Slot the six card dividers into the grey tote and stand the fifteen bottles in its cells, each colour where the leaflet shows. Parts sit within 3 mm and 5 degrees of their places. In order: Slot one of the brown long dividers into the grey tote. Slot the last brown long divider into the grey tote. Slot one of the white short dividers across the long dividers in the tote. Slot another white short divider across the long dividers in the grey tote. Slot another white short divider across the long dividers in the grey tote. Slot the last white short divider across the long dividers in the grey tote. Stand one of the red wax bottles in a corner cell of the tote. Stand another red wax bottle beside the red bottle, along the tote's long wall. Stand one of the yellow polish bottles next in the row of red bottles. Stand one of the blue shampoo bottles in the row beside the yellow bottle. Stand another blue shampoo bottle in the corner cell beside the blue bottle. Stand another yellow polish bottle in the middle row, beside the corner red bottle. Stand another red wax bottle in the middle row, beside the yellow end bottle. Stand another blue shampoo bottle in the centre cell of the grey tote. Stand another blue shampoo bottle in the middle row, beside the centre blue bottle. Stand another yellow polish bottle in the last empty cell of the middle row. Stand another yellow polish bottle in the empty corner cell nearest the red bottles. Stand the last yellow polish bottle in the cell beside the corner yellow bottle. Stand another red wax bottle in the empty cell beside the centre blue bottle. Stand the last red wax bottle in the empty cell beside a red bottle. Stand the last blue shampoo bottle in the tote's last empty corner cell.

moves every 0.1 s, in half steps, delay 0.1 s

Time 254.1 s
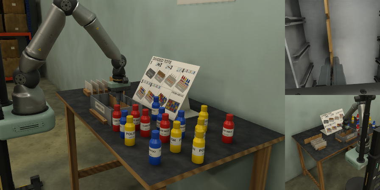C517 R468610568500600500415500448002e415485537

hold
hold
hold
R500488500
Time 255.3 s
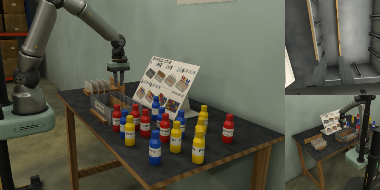C517 R466585583500600500415500448022e402478540

R487502604501502502500
R486504606
R485504608500502500500
R487504607
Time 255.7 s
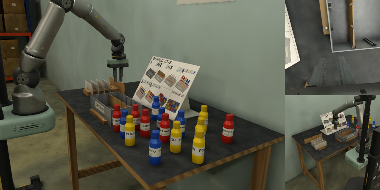C517 R463586610500600500414500449022e410483551

R487504604
R487504604
R486504606500502500500
R486504606
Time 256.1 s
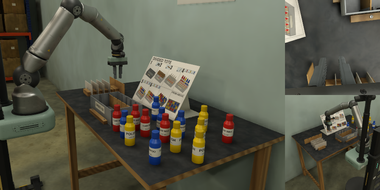C517 R459586633499600499413499450022e416490564

R486504606502502499500
R486504606502502499500
R486504606
R487508604500502500500
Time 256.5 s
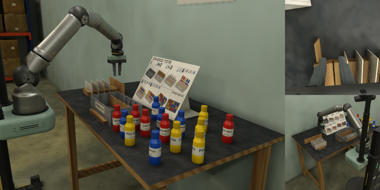C517 R456587657500600500413500451022e419500580

R486510603
R486518596
R490530579
R495538553
